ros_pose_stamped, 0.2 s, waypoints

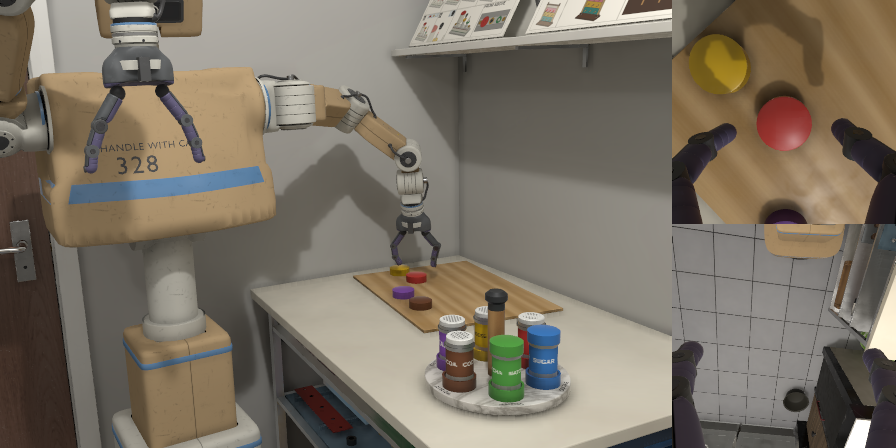R 393 -113 468, 0 0 -100, 0 100 0, 126, tips 0 -74 146, 0 74 147. L -165 715 63, -17 18 -97, 73 68 0, 77, tips 0 47 146, 0 -47 146. Base. Camera 1365 -340 568, -86 46 -21, 48 88 -4
right_pose: {position: {x: 0.3933, y: -0.1127, z: 0.4683}, orientation: {x: 0.000, y: -1.000, z: 0.001, w: 0.001}}
right_gripper: {position: 0.1261}
right_thumb: {thumb_x: 0.0000, thumb_y: -0.0744, thumb_z: 0.1461}
right_index: {index_x: 0.0000, index_y: 0.0736, index_z: 0.1467}
left_pose: {position: {x: -0.1647, y: 0.7155, z: 0.0634}, orientation: {x: -0.398, y: -0.909, z: -0.047, w: 0.113}}
left_gripper: {position: 0.0773}
left_thumb: {thumb_x: 0.0000, thumb_y: 0.0469, thumb_z: 0.1461}
left_index: {index_x: 0.0000, index_y: -0.0470, index_z: 0.1462}
base: {forward: 0.0000, left: 0.0000, turn_left: 0.000}

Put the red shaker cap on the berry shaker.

right_pose: {position: {x: 0.3935, y: -0.1134, z: 0.4683}, orientation: {x: 0.000, y: -1.000, z: 0.001, w: 0.000}}
left_pose: {position: {x: -0.1640, y: 0.7144, z: 0.0630}, orientation: {x: -0.398, y: -0.909, z: -0.048, w: 0.115}}
left_gripper: {position: 0.0780}
left_thumb: {thumb_x: 0.0000, thumb_y: 0.0476, thumb_z: 0.1461}
left_index: {index_x: 0.0000, index_y: -0.0472, index_z: 0.1465}
base: {forward: 0.0000, left: 0.0001, turn_left: 0.000}
